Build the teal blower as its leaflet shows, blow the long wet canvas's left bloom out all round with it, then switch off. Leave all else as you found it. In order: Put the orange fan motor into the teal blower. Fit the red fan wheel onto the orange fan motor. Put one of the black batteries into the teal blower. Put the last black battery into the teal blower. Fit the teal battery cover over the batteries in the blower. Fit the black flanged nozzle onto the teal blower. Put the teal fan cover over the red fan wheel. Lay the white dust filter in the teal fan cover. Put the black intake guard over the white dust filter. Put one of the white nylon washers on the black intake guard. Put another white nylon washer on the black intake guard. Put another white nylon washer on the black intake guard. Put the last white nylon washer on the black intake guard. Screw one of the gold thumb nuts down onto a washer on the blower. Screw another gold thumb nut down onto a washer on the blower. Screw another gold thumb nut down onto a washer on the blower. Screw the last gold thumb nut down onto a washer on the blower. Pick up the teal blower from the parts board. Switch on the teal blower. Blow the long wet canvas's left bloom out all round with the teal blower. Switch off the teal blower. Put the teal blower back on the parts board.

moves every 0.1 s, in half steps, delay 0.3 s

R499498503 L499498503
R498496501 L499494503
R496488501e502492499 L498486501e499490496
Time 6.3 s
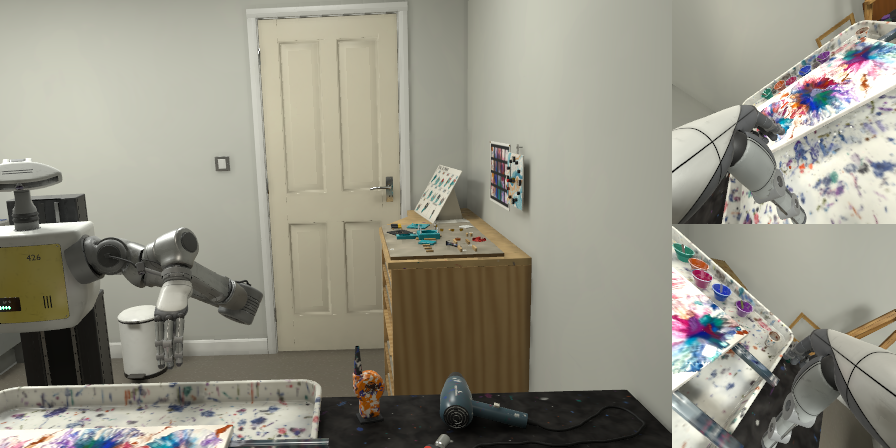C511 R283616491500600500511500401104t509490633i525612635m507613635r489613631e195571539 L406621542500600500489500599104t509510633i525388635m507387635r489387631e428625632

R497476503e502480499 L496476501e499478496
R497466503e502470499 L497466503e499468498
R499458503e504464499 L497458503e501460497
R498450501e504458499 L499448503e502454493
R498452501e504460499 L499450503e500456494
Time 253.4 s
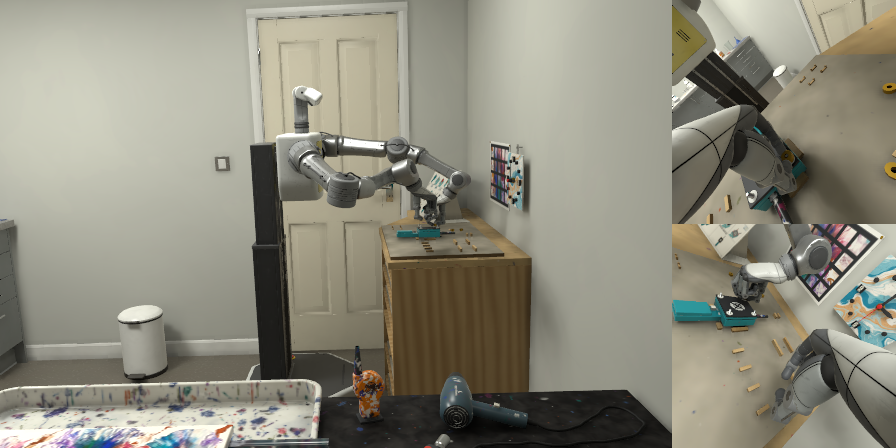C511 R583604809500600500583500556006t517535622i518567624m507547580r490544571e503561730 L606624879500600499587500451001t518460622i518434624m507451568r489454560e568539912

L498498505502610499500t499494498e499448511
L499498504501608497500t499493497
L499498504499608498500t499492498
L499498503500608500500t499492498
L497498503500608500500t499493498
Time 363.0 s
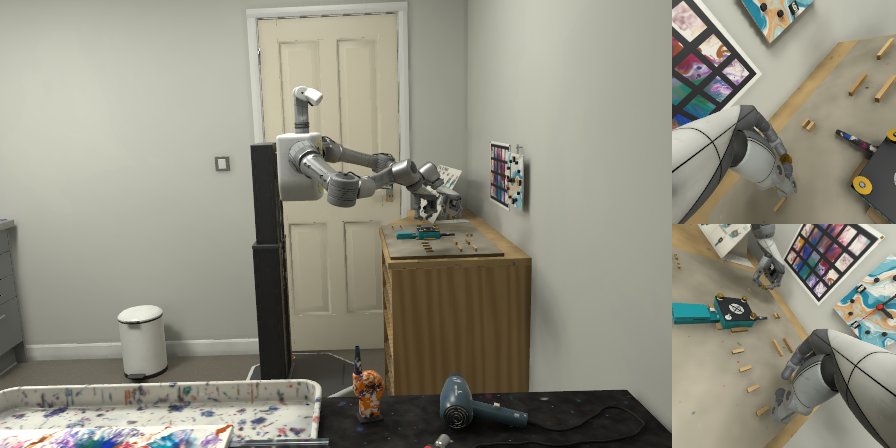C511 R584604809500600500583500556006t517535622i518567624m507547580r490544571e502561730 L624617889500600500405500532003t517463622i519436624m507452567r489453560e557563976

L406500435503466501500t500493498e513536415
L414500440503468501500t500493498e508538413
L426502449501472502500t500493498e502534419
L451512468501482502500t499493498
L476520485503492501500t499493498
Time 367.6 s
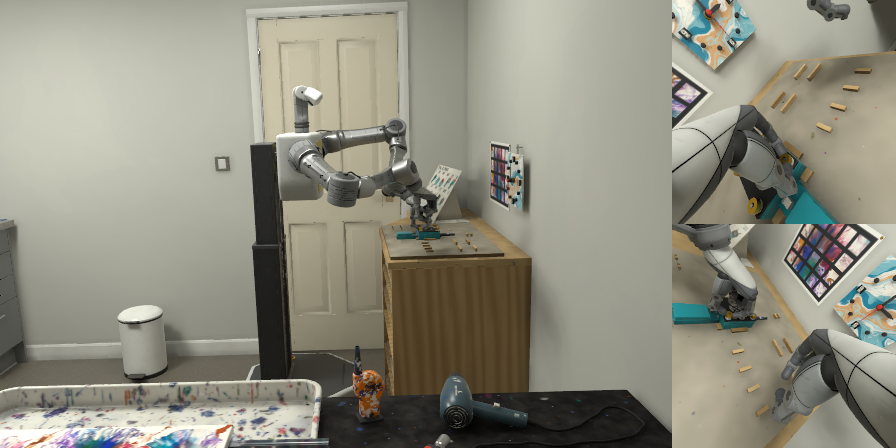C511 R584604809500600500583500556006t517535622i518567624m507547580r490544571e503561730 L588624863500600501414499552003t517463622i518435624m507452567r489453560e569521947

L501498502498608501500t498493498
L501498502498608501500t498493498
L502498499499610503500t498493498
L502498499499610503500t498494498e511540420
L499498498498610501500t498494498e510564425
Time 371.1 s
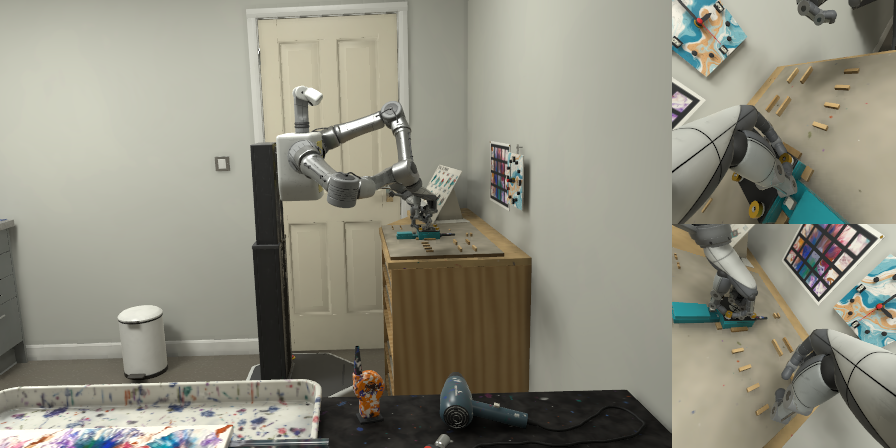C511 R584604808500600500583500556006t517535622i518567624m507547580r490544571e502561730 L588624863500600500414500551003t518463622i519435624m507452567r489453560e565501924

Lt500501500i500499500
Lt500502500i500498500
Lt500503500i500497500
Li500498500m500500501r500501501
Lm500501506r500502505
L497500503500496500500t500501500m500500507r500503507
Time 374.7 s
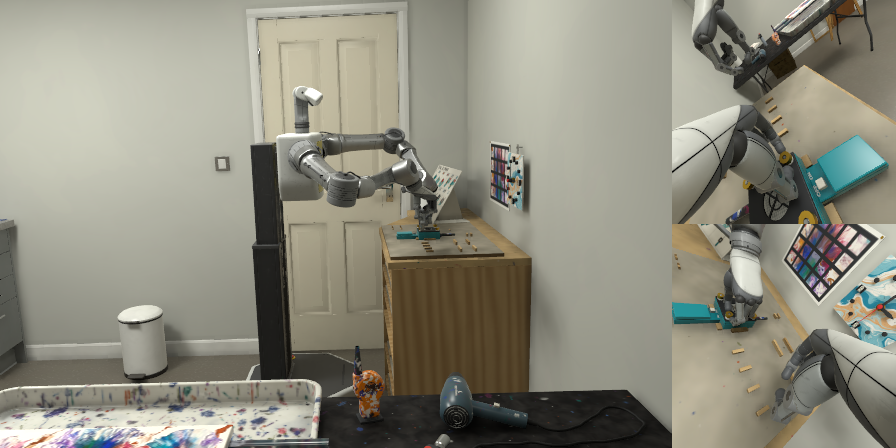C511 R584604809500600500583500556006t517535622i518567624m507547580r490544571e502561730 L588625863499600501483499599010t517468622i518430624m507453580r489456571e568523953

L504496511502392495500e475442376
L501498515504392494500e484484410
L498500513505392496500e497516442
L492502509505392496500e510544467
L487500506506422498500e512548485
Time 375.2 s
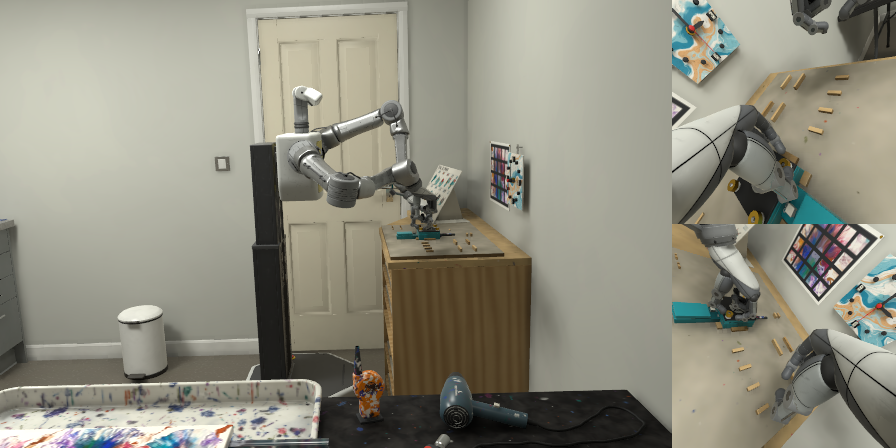C511 R583604808500600500583500556006t517535622i518567624m507547580r490544571e502561730 L588623861498600498413499550010t517468622i518430624m507453580r489456571e564499924

L489498506506466498500e506526492
L495498504503492497500
hold
Li500501500
L496498501t501496500i501505500
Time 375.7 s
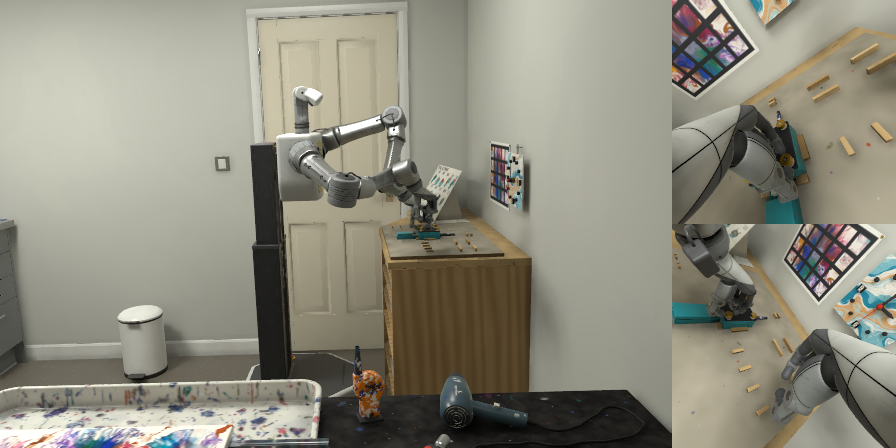C511 R584604809500600500583500556006t517535622i518567624m507547580r490544571e503561730 L588624863500600500401500484010t517468622i518430624m507453580r489456571e565506917

Lt501495500i501506500
Lt501495500i501506499
Lt501495500i500501499
Lt500498499i500503498
Lt500496498i501506497m500500499r500500498
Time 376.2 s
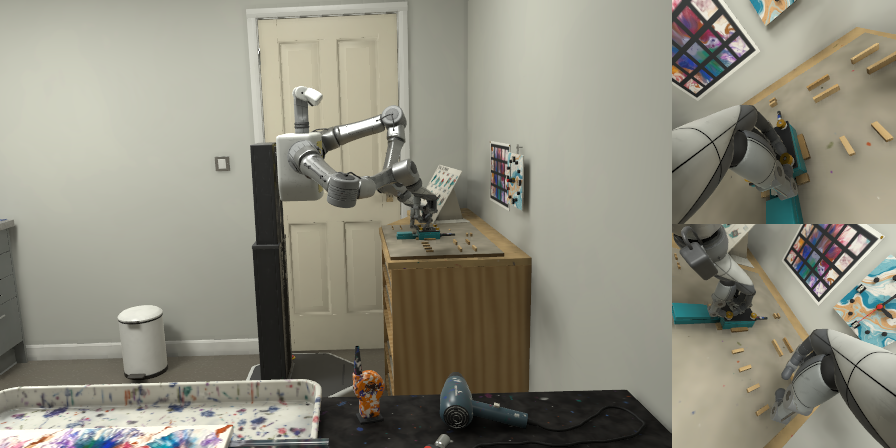C511 R584604809500600500583500556006t517535622i518567624m507547580r490544571e503561730 L587624863500600500401500485005t517464622i519434625m507453580r489456571e565506916

Lt500494497i501510496m500500496r500500497
Lt500493498r500500497
L498498501501528502500t500493498m500500496r500500497e514524548
L498498501499572503500t500493498m500500497r500500497e527558622
L501498504498600501500t500494498m500500497r500500497e519556643
L503498508497608499500t500494498m500500497r500500497
L501498504497610499500e495512590
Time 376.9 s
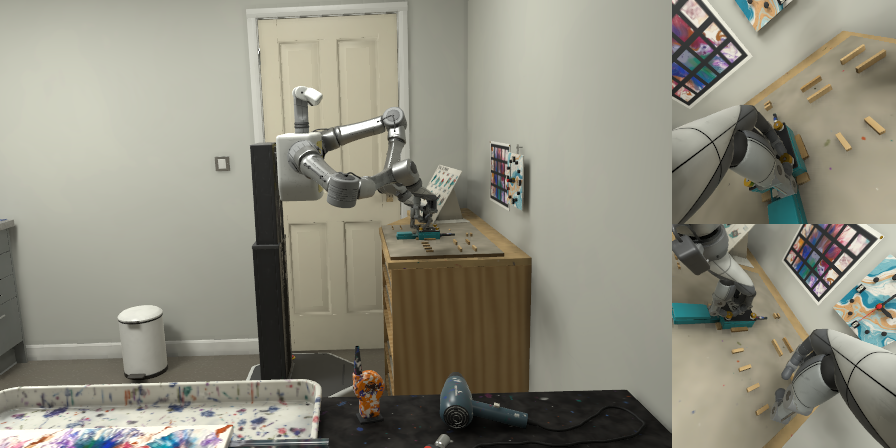C511 R584604808500600500583500556006t517535622i518567624m507547580r490544571e503561730 L587624862499600501400499510003t518463622i518435624m507453574r489456567e568511928

L500498500498610501500t500493498m500500497r500499497
L500498500499610503500
L501498502497608503500
L501498502496608501500t500493498i501507497m500499498r500499498e505532502
L499498503498610501500e510542480
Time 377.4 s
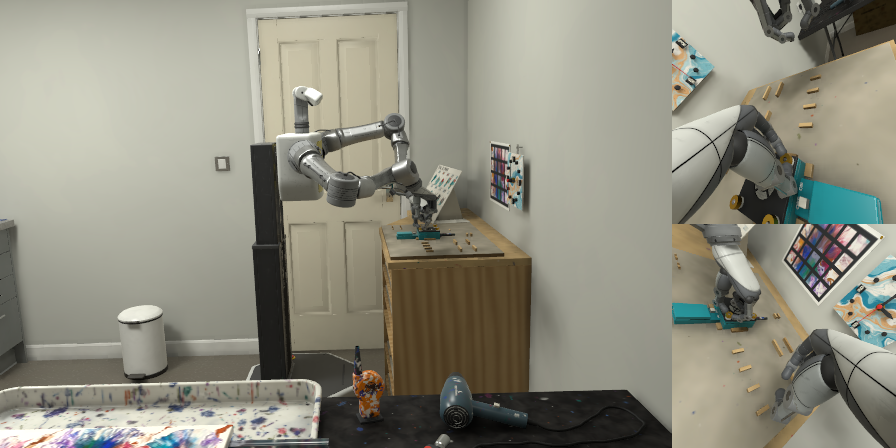C511 R583604809500600500583500556006t517535622i518567624m507547580r490544571e502561730 L588624862501600501448499585003t517463622i518435624m507453571r489456563e568515948

L499498503501610502500t500493498r500499498
L500498500501608502500t500493498m500499499r500499499
L500498500501608502500t500494498
L498498501503608501500t500494498
L498498501503608501500t500494498
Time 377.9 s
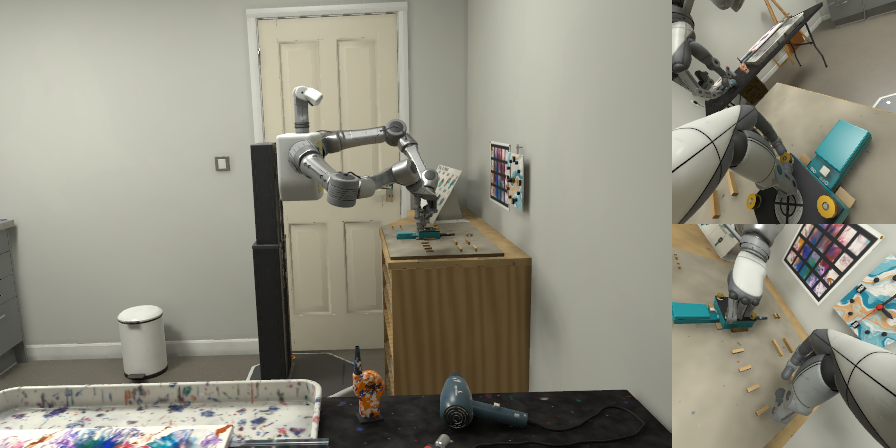C511 R584604809500600500583500556006t517535622i518567624m507547580r490544571e502561730 L589624862501600500546500589003t518462622i518434624m507452568r489454560e569522946

L496498499503608501500t500494498
Re503502501 L496498499502610499500t500494498e486542397
L496496499502610499500t500494498i502509496e483536407
L496498501504608499500t500494498
L496498501504608499500t500494498
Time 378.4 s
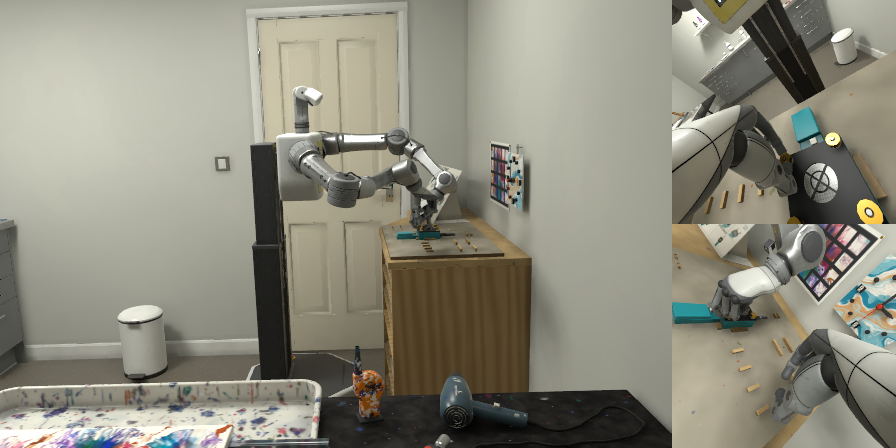C511 R584604809500600500583500556006t517535622i518567624m507547580r490544571e503561730 L588624861500600499600500497003t518462622i518434624m507451568r489454560e569533917

L494496502504608499500t499494498
L496496501502608499500t499494498i501508497
L497498503502610499500t499494498e488470472
L497496503501610497500t499494498
L498496505501608497500t499494498
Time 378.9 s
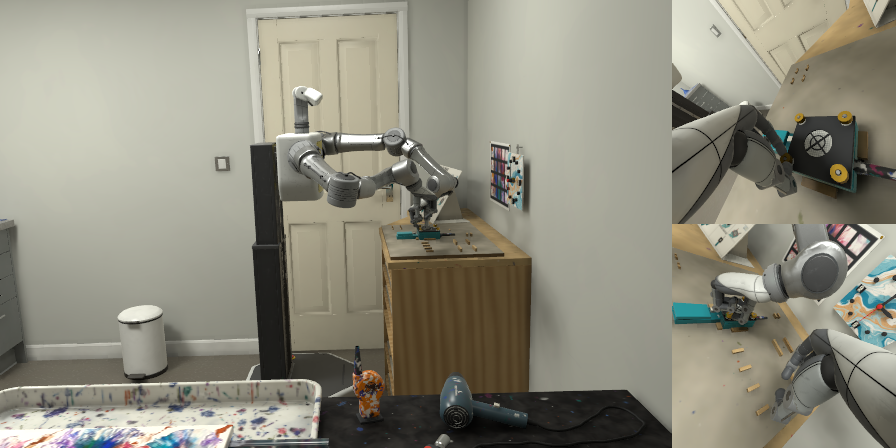C511 R584604809500600500583500556006t517535622i518567624m507547580r490544571e503561730 L587624861500600499559500419003t518462622i519435624m507451568r489454560e565531902

L498498505502608499500t500494498
L498498505502608499500t500493498e500458519
L498496505500606500500t500493498
L498498505500606500500t499493498e509470544
L498498505500606500500t499493498e511474557
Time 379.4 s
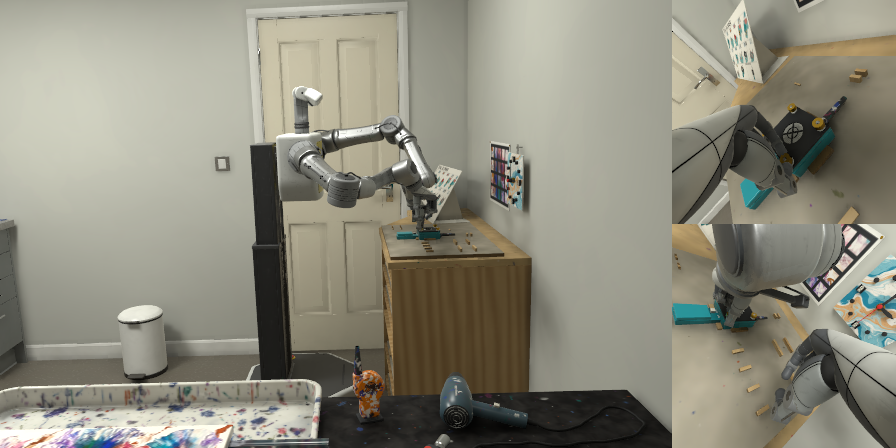C511 R583604809500600500583500556006t517535622i518567624m507547580r490544571e503561730 L587624862500600500460500408004t517463622i518435624m507451568r489454560e563517898

L499498504497606499500t499493498
L499498504497606499500t499493498
L499498503500606500500t499493498
L501498504500606500500t499493498
L499498504498578501500t499493498
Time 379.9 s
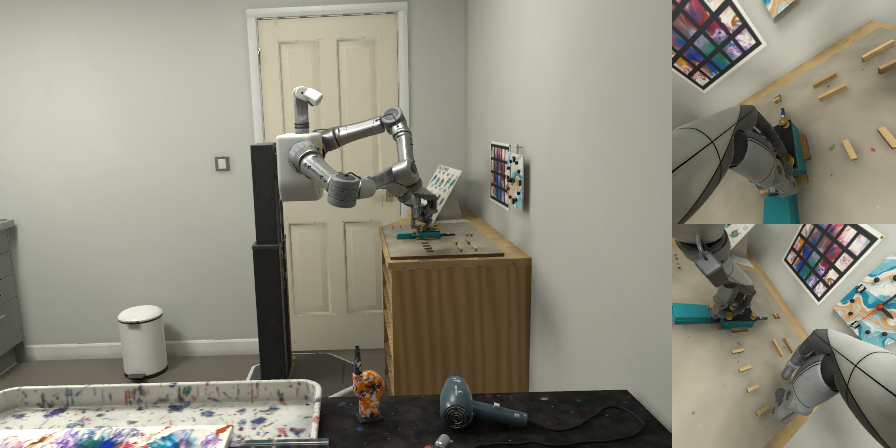C511 R584604809500600500583500556006t517535622i518567624m507547580r490544571e503561730 L588624863500600500401500487004t517463622i518435624m507451568r489454560e564507911

L499498504498534501500t499494498
L499498503t499494498
Lt499494498
Lt499494498
Lt499494498
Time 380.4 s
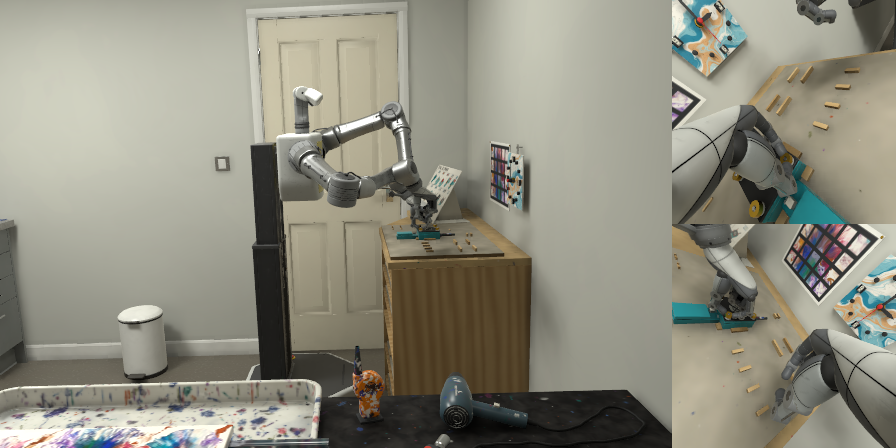C511 R584604809500600500583500556006t517535622i518567624m507547580r490544571e502561730 L588624863500600501414500551003t518462622i518435624m507451568r489454560e565501924

Lt499496499i501506498
Lt500499499i500502499
Lt500501500i500499500
hold
Lt500501500i500499500
Lt500501500i500499500
Lt500503500i500497500
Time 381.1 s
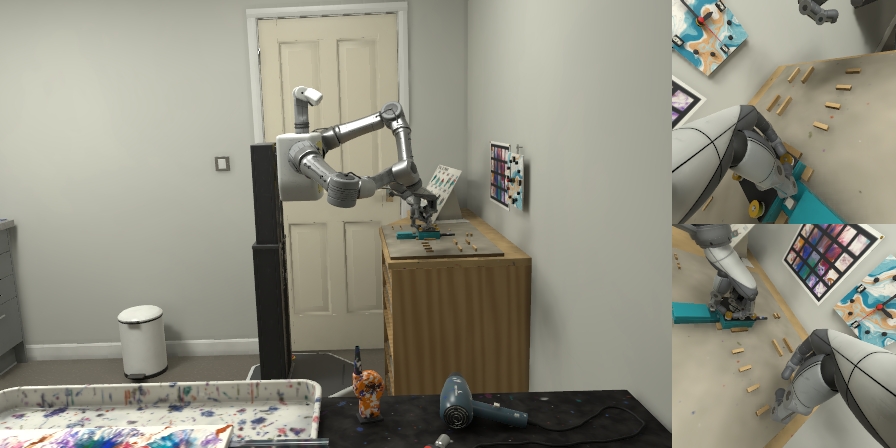C511 R584604809500600500583500556006t517535622i518567624m507547580r490544571e503561730 L588624863500600501413500550005t517464622i518433624m507451568r489454560e565501924

hold
Lm500501502r500501502
Lt500501500m500501506r500501506
L496498501500490500500t500501500i500500499r500501506
L496498501500452500500m500500507r500501506e500512470
L496498501499412498500m500500506r500501505
L496498499499394498500m500500506r500502505e500532439
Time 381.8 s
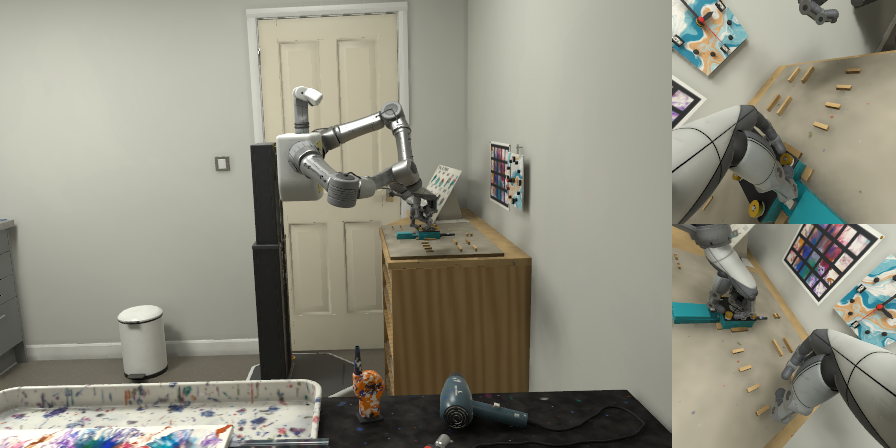C511 R584604809500600500583500556006t517535622i518567624m507547580r490544571e503561730 L588624863500600501413500550010t517467622i518430624m507452570r489455562e565502924

L495500498500392500500r500501503
L496500499500392500500
L496500499502392499500i500501500
L497498499502392499500
L497498499500392500500
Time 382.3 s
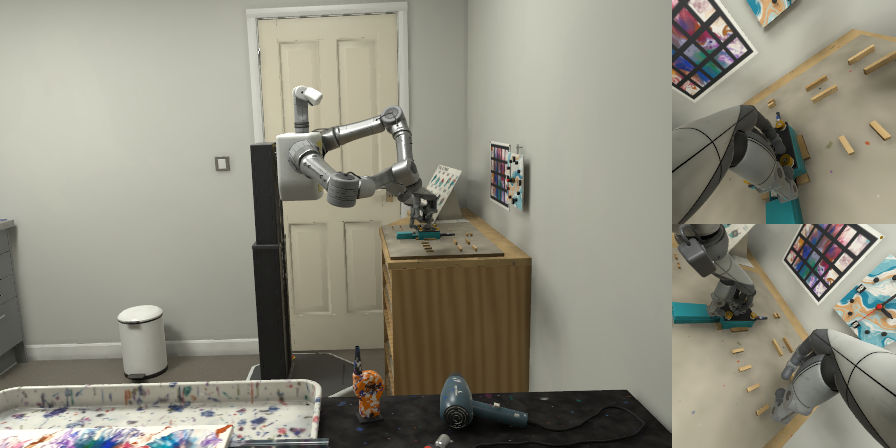C511 R584604808500600500583500556006t517535622i518567624m507547580r490544571e503561730 L587624862500600499403500477010t517468622i518430623m507453579r489457571e565507912

L497500499500392500500
L498500501500392500500
L500500500500394500500
L500500500498394501500
L500500500498394501500
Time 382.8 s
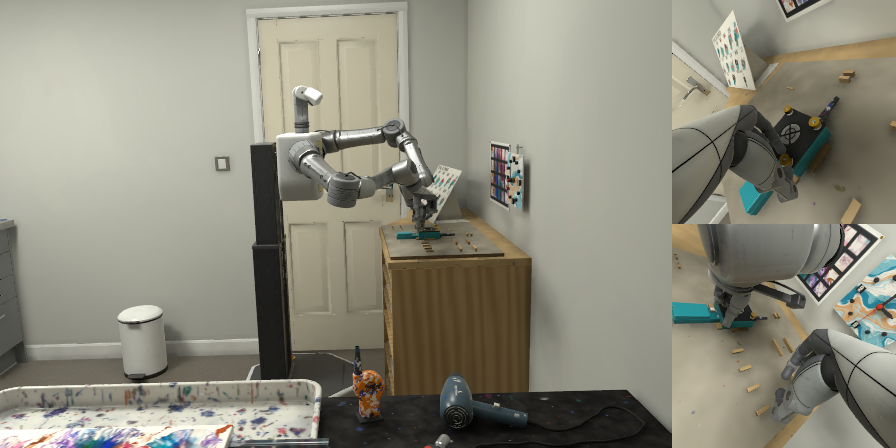C511 R584604809500600500583500556006t517535622i518567624m507547580r490544571e503561730 L587624862500600500479500402010t517468622i518431623m507453580r489457571e566526903

L501498502500394500500
L501498504500394500500e506544530
L501500504497394499500
L501500504497394499500
L500500506498394501500
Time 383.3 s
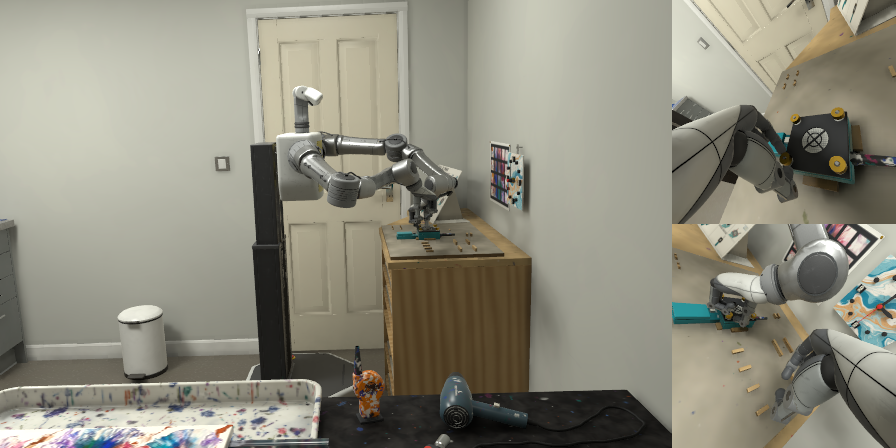C511 R584604809500600500583500556006t517535622i518567624m507547580r490544571e503561730 L588624861500600501565501424010t517468622i518430623m507453580r489457571e567539906

L500500506498394501500
L499498504499392498500
L499498504499392498500
L498498505497394499500
L498498505495394498500
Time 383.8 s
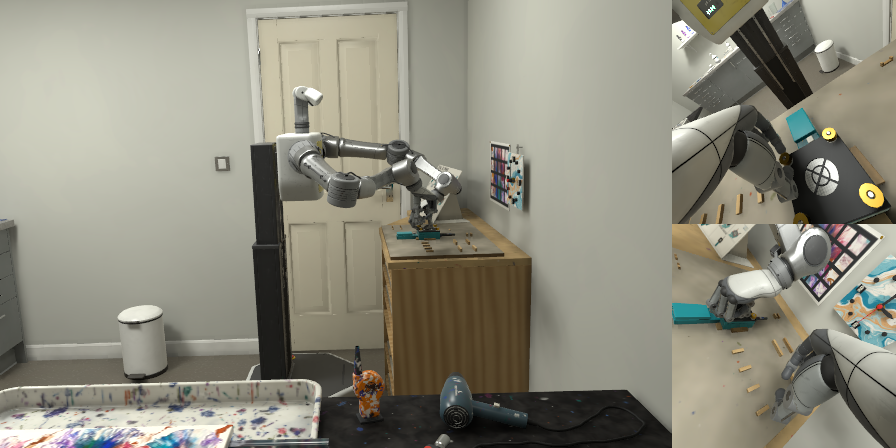C511 R584604809500600500583500556006t517535622i518567624m507547580r490544571e502561730 L588624862500600501599500515010t517468622i518431623m507453580r489457571e570545926

L498498507497392497500
L496496506497392497500e492440562
L494496502497394497500
L492496501497398499500
L489496498497402499500
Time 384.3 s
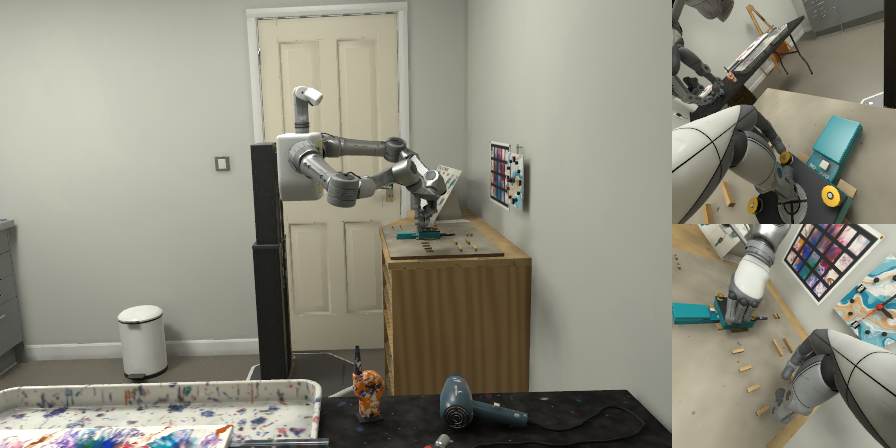C511 R584604809500600500583500556006t517535622i518567624m507547580r490544571e502561730 L589625862499600502539499592010t517468622i518431623m507453580r489457571e568541954

L489494498497402499500e482344329
L497492503501396496500e472396343
L504496511504392494500e475446382
L499500517504396494500e484484415
L495502516505434496500e494504451
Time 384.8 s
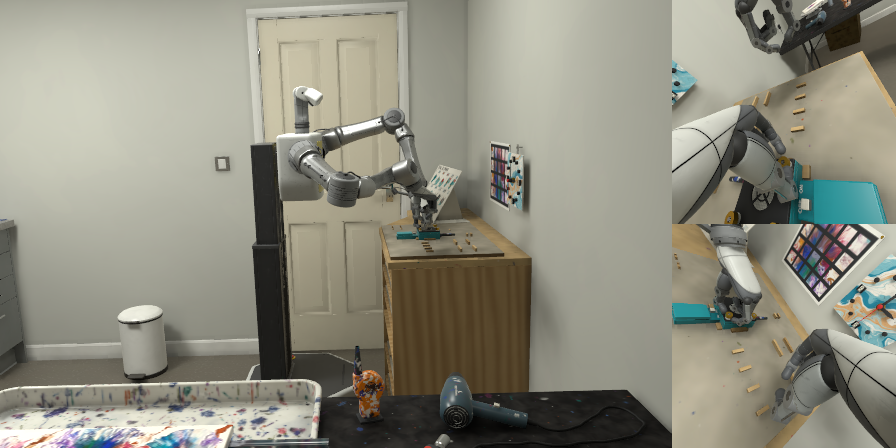C511 R584604808500600500583500556006t517535622i518567624m507547580r490544571e502561730 L587624861497600498437500578010t517468622i518431623m507453580r489457571e565500927

L493500511505476496500e497500478
Le498500488
hold
hold
hold
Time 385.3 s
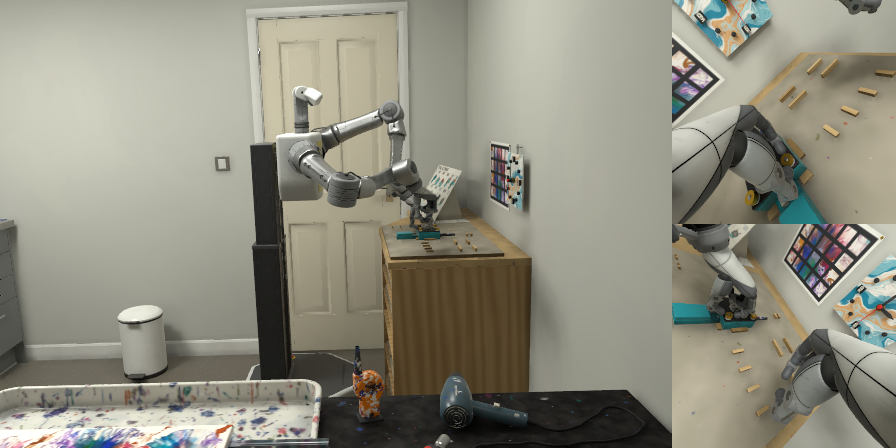C511 R584604809500600500583500556006t517535622i518567624m507547580r490544571e503561730 L588624863499600499404499528010t517468622i518431623m507453580r489457571e563499917

Lt500497500i500503500
Lt501496500i500505500
Lt500496500
Lt501496500i500499500
Lt501496500i500499500
